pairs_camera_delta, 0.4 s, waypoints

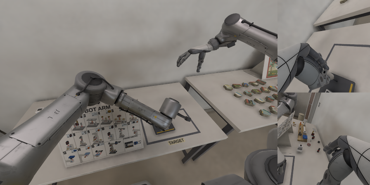R 303 -152 604, -23 82 53, -94 -33 12, 104, tips 9 -10 133, 25 112 135, 6 113 135, -11 113 131. L 213 153 649, 4 73 68, -44 63 -64, 10, tips 16 -36 134, 25 -64 135, 7 -61 135, -11 -47 60. Base. Camera 638, 0 -75 -66

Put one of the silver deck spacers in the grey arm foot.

R: position x=+0 y=+0 z=+0 rotation rx=+0.1 ry=+0.4 rz=-0.2 thumb thumb_x=+0 thumb_y=+0 thumb_z=+0 index index_x=+0 index_y=+0 index_z=+0 middle middle_x=+0 middle_y=+0 middle_z=+0 ring ring_x=+0 ring_y=+0 ring_z=+0 | L: position x=+0 y=+24 z=+22 rotation rx=+0.6 ry=+0.0 rz=-0.1 grip=-10 thumb thumb_x=-3 thumb_y=-8 thumb_z=-3 index index_x=+0 index_y=+5 index_z=-2 middle middle_x=+0 middle_y=+4 middle_z=-2 ring ring_x=+0 ring_y=+1 ring_z=+0 | base forward=+0 left=+0 turn_left=+0.0
